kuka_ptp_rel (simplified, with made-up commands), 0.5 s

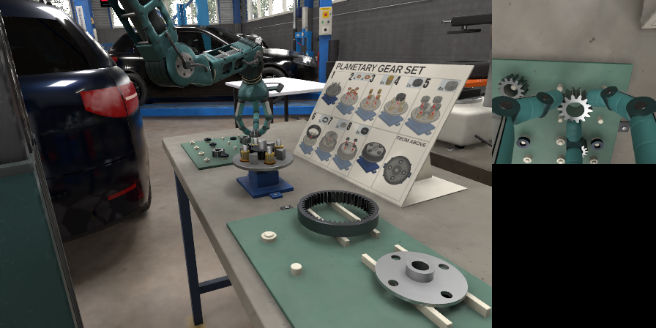R joints -21 21 80 22 -66 145, 514 207 65, 1 0 -100, -61 -80 0, 32, tips 0 -23 151, 21 12 151, -22 12 152. Torso joints 843. Base. Camera -18 -715 318, 45 83 -32, 87 -49 -5

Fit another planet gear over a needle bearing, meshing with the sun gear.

PTP_REL {A1 10.12, A2 -9.88, A3 24.22, A4 -6.25, A5 -11.38, A6 12.46}
GRIP(16.2)
SET_thumb({thumb_x 0.0, thumb_y 4.1, thumb_z -2.0})
SET_index({index_x -4.9, index_y -3.0, index_z -3.9})
SET_middle({middle_x 5.1, middle_y -3.1, middle_z -4.1})
